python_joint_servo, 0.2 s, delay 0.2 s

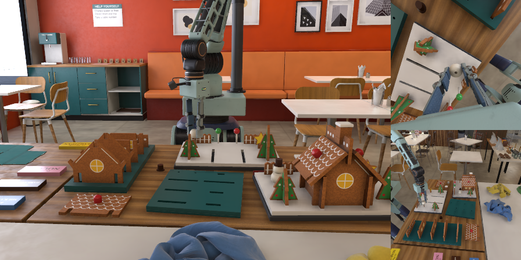R joints -35 24 -46 130 28 38 14, 383 -36 86, -2 0 -100, -72 -69 1, 34. Torso joints 352. Base. Camera 1571 31 382, -97 -5 -24, -5 100 -1
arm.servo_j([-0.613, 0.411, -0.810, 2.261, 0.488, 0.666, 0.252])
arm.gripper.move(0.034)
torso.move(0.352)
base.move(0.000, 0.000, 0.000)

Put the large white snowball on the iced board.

arm.servo_j([-0.512, 0.495, -0.700, 2.279, 0.604, 0.571, 0.149])
arm.gripper.move(0.000)
